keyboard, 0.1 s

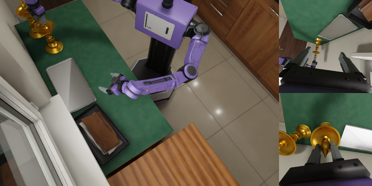R -525 1069 940, -1 100 -1, 80 0 -60, 34. L -105 1076 542, -67 58 47, -57 1 -82, 93. Base. Camera 1335, 6 91 41, 100 -7 0

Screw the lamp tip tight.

R> e9 x8
